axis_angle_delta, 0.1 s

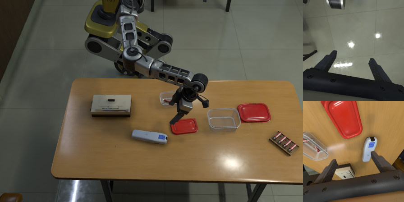R 324 -598 627, -46 -8 -89, 18 -98 0, 93. L 399 234 679, 0 1 -100, 15 99 0, 88. Base. Camera 412 -1462 1755, -13 62 -77, 98 19 -1

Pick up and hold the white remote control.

right position: 0.2 0.1 -0.1; rotation: -0.14 0.99 0.04 0.2
left position: 0.0 0.1 -0.1; rotation: -0.61 0.79 0.00 0.1
base: 1.5 0.0 -1.3
